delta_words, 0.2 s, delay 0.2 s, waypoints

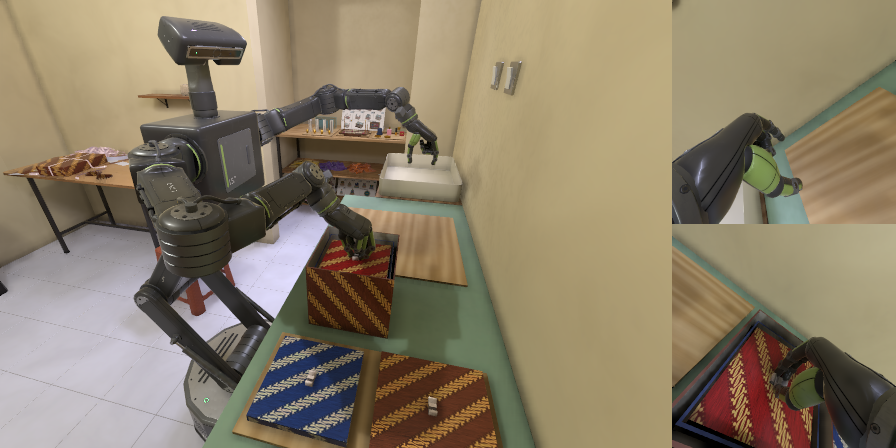R 52 416 624, 6 100 1, 97 -6 -24, 9, tips 15 34 124, 24 58 126, 6 58 125, -9 40 59, -21 38 54. L 303 302 1037, 0 100 0, -97 1 25, 43, tips 15 -7 125, 15 -86 126, 6 -44 75, -10 -40 66, -21 -39 60. Base. Camera 581, 0 47 88, 100 0 0

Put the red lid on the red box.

R down 4 near 1 tipaway 2 tipleft 1 close 9t502516495i499493498m500494498r500500500l500500500 L right 0 close 1t501500500i500499500m500500500r500500500l500500500 B500500500
